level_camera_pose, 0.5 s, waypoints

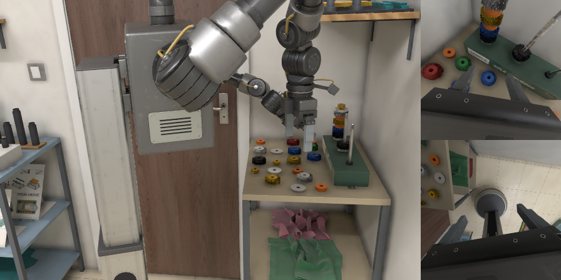R 218 372 974, 0 100 0, 20 0 -98, 110. L 380 543 1508, 73 67 15, 20 0 -98, 69. Base. Camera 670, -1 35 94, 100 4 0
R555593494500600500520500402110 L595636627573567515520500402069 B500500500

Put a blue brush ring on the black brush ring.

L586646645568567531542500409069
